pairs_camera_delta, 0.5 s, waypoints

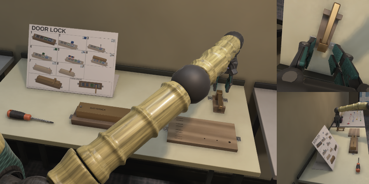R 384 -29 1407, -4 79 62, -99 -12 8, 44. Base. Camera 910, 5 -79 -62

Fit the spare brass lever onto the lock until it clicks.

position x=+0 y=+30 z=+26 rotation rx=+0.0 ry=+0.6 rz=+0.5
